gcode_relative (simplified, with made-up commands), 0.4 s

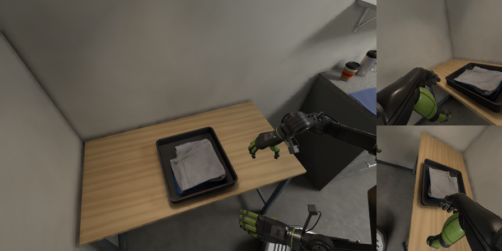R 485 -114 275, -20 -4 -98, 95 22 -21, 75, tips 15 2 124, 21 92 125, 4 92 125, -13 92 121, -27 90 109. L 462 138 231, 51 -34 -79, -85 -33 -41, 75, tips 15 -2 124, 21 -92 126, 4 -92 125, -13 -92 121, -27 -92 108. Base. Camera 545 449 1029, 32 -58 -75, -89 -44 -4

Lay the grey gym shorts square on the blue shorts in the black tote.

T1 G91 G1 X1.5 Y0.0 Z-0.7 A0.0 B-0.2 C0.0 S75.2
T2 G91 G1 X1.4 Y0.0 Z-0.6 A0.0 B-0.2 C0.0 S75.1
M100 (base) -18.5 0.0 0.0
